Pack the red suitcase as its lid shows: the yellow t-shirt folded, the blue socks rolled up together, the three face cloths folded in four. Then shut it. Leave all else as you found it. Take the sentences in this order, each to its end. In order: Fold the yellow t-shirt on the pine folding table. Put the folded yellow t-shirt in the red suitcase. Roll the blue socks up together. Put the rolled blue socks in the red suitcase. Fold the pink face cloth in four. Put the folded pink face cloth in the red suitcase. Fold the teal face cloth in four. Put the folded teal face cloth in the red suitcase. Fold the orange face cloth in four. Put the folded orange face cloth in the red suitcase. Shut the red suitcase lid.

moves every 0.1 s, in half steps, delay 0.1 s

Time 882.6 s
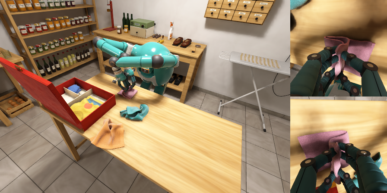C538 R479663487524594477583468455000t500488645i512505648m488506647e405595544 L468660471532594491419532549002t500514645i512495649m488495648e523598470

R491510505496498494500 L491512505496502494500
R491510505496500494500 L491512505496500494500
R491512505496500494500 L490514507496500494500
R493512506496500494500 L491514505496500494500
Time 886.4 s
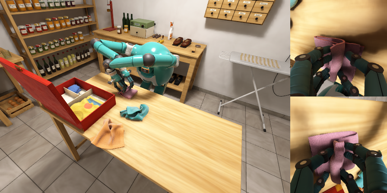C538 R474667490534590472580457458016t500484644i512517645m488517646e397601552 L461665475542589485424544547029t500523645i512478647m488478646e510600480

Rt500499501 L497500501
R500500500t500498501i500500501m500501501
Ri500501501
Rt500499501
Rt500499501
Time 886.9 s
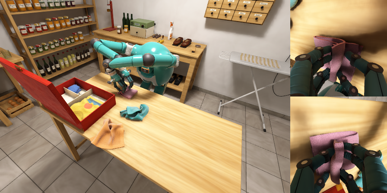C538 R473667490534590472580457458018t500482645i512517646m488517646e396601553 L461665475542589485424544547028t500523645i512478647m488478646e509600480

R498500499
R494500504 L496500503502500501500
R489500506 L491500505
R482500509499498502500 L488500508501500503500
R479500512 L485498508501500503500
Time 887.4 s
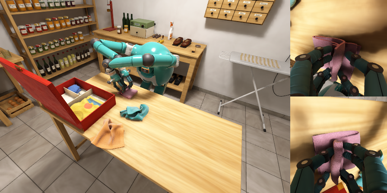C538 R472667491534590472580457458018t500482645i512517646m488517646e396601554 L460665476542590486423543547028t500523645i512478647m488478646e509600481

R479498512501500503500 L484498510503500504500
R477498511 L484498510
R477498511501500503500e493494521 L483498508503500504500
R476498513503500504500e493492521 L482498509
